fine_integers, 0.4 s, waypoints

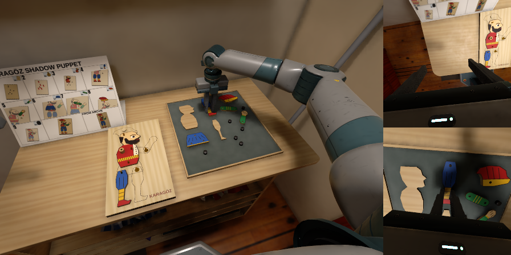R 703 -272 28, 1 0 -100, -8 -100 0, 18. L 529 409 296, 0 0 -100, 0 -100 0, 128. Base. Head -16 49. Camera 131 -21 602, 63 -18 -75, -28 -96 0
70315,-27242,2799,31375,-1216,83,1806,52932,40940,29566,-31413,-2,33,12800,0,0,0,-2792,8492

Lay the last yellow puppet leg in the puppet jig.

70335,-27273,5011,31390,-1214,106,1,52942,40955,29554,-31414,-1,31,12800,12,-1,1,-2790,8491
